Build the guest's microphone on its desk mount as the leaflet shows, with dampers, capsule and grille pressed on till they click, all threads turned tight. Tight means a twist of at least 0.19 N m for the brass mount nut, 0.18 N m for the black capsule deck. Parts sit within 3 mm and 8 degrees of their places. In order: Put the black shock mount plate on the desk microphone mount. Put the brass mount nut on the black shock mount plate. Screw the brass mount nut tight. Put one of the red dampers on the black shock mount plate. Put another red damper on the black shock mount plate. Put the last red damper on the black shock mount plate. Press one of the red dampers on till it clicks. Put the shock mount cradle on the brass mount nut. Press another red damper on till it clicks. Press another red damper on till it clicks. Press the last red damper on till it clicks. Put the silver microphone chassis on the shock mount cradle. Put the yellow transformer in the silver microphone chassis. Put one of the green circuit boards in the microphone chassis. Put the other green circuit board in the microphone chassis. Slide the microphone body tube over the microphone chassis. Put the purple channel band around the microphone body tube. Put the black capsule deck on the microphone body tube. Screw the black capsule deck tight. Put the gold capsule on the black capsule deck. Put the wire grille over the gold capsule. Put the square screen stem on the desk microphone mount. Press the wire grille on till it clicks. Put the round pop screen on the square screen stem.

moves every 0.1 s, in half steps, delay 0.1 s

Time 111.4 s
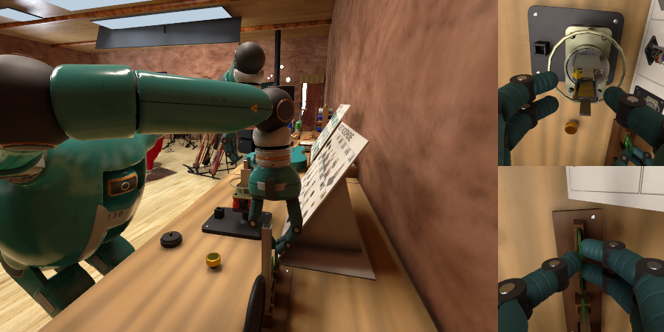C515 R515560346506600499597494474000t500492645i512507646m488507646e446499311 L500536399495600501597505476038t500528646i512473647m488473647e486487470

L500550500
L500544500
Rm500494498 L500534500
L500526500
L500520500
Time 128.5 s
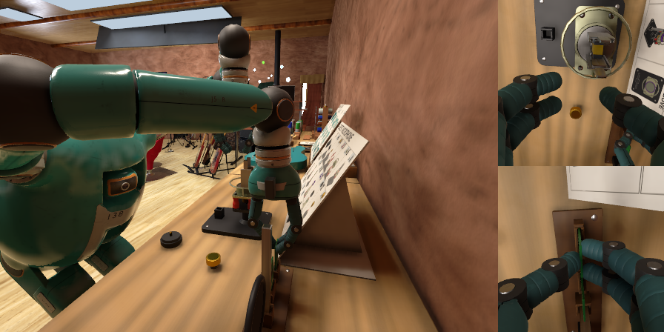C515 R515560346506600499597494474000t500492645i512507646m488507647e446499311 L495525394500600500597500475031t500524645i512476646m488476646e484482466

hold
R500480500 L514500533t500510500i500491500m500491500
R500458500 L530500570500502500500t500515500i500485500m500485500
R501448506e498472510 L543504595
R498448512 L547510602498502501500t500508500i500492500m500492500
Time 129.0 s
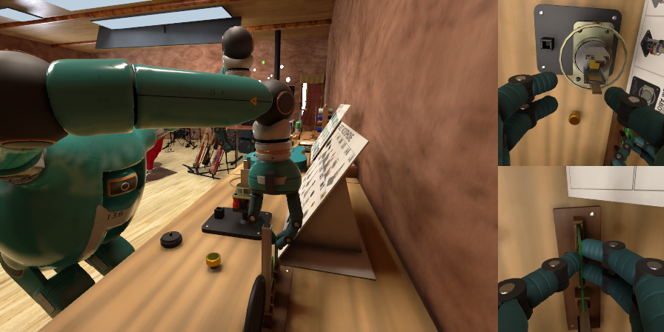C515 R515555346506600499597494474000t500492645i512507646m488507647e446496312 L499525403500600500597500474050t500534645i512467646m488467646e485483477

R496444521 L547518604
R494436535 L547526604501502502500
R490426557 L547534604503504501500
R487422571 L547538602e485522581
R486420578 L546544600500502500500
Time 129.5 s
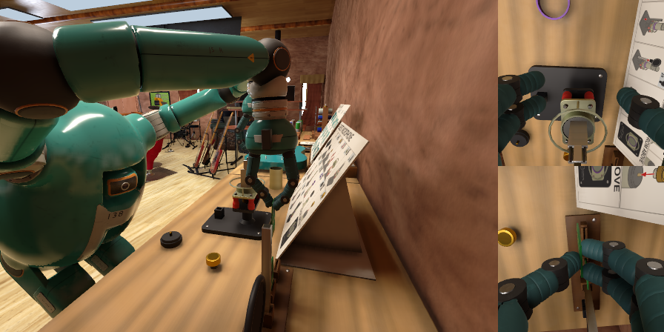C515 R513537355506600499597494475000t500492645i512507646m488507647e447488319 L511532431499600500596501472060t500539645i512462646m488462646e483490501

R485422581500498500500e510456552 L545548598
R486426583e510456559 L544550596500502500500
R484432588e512462562 L544550596
R482440595e512468567 L544550596502502499500
R483450597e511470571 L541546594
